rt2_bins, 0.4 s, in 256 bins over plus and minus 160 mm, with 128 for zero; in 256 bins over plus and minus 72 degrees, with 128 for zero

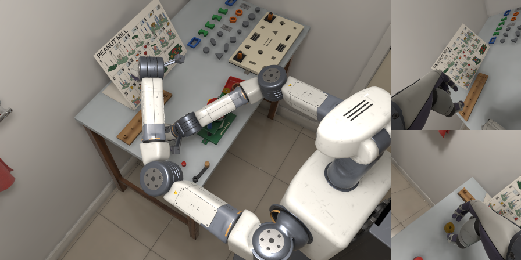R 627 95 38, 0 0 -100, 90 44 0, 38, tips 15 21 125, 24 74 126, 6 73 125, -10 40 66, -21 39 60. L 728 41 302, 0 1 -100, -94 33 0, 15, tips 15 -25 125, 15 -68 125, 6 -43 74, -10 -40 66, -21 -40 59. Base. Camera 45 480 1268, 38 -36 -85, -71 -70 -2

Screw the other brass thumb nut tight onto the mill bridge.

0 126 127 114 128 128 128 154 128 128 128 128 128 128 128 128 128 128 128 128 128 128 128 128 128 128 128 128 128 214 128 128 128 128 128 128 128 128 128 128 128 128 128 128 128 128 128 128
